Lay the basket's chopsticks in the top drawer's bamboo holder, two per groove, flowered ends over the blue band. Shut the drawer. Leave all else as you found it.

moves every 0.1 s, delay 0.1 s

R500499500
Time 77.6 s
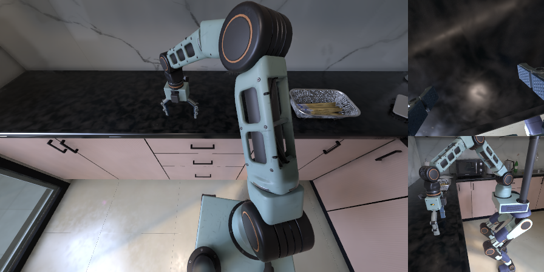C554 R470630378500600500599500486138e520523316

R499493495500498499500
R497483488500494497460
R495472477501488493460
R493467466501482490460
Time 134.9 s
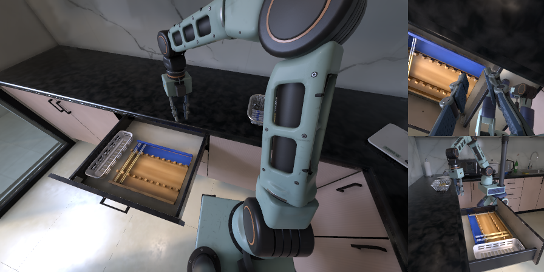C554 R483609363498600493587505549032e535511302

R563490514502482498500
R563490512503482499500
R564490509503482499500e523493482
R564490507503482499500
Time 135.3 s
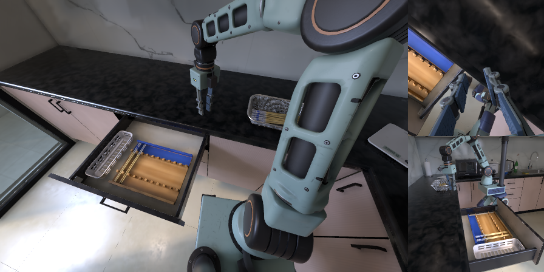C554 R508605367501600496573502568032e545507294

R563490504502482499500
R563490502502482499500
R565490502503482499500
R564492501503482499500
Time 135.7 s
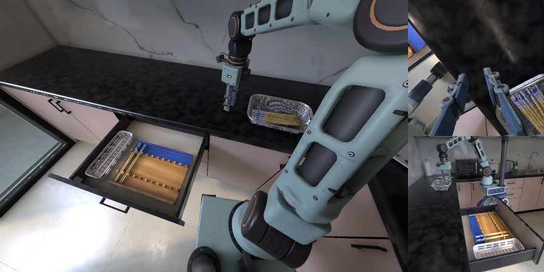C554 R539600369502600501550498587032e552504286

R563495501503483499500
R561500500502485499500
R555505500502489499500
R550509500501491499500
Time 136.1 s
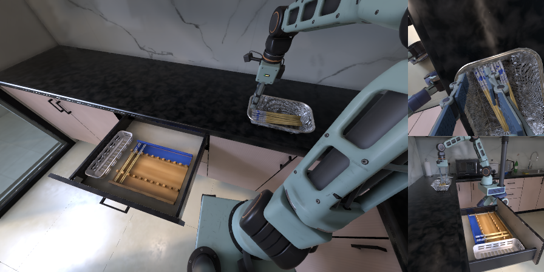C554 R563599368502600504531496595032e559504282

R547513500501493500500e523507501
R545516499501495500500e523509501
R537515499501497499500e518508501
R526511499501497499500e513506502
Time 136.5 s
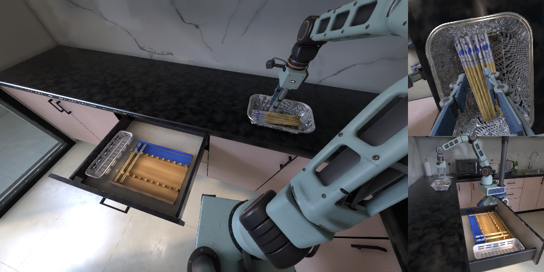C554 R583605368501600505522495597032e568508282

R513506499
R504502500
hold
hold
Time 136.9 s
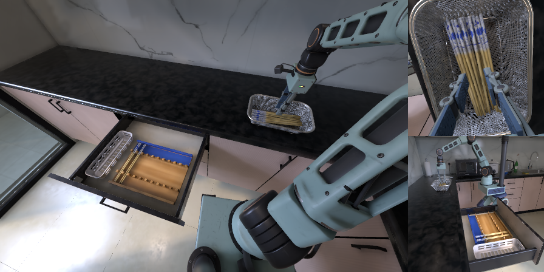C554 R588607368502600506520494598032e570509282

R512502501499500500487
R523504503498500500500
R530506504498500501500
R531506504498500501500
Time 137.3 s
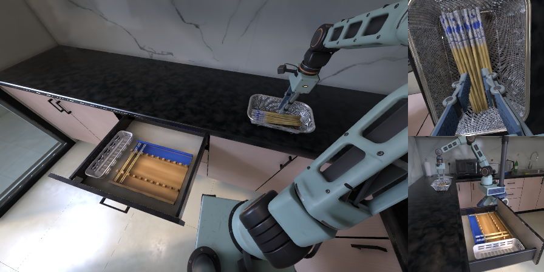C554 R594608368501600504520496598019e575512285

R533506503498500500500
R533507504498500500500
R532507504498500500500
R530508504498500500500
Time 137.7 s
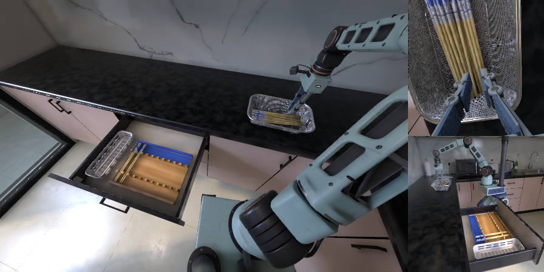C554 R608611370500600501520499598019e583519290

R521511503
R511514501
R504515500500500499500
R501514500
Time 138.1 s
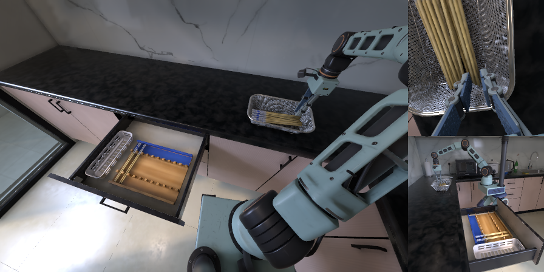C554 R616617371500600499520501598019e586523292

R500512501
R500509500
R500505500
R500502500
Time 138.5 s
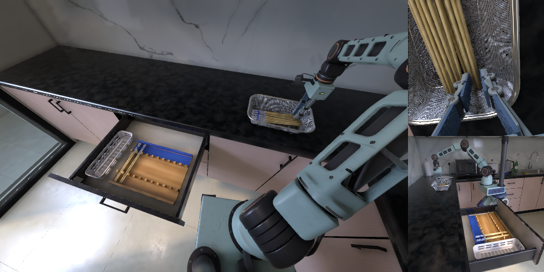C554 R616621371501600499520501598019e587524293

R500501500500500500481
hold
hold
R500501500
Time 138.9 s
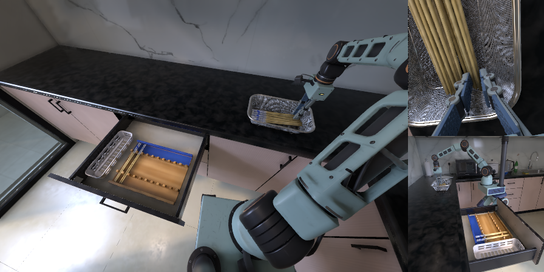C554 R616621371500600499520501598010e587524293

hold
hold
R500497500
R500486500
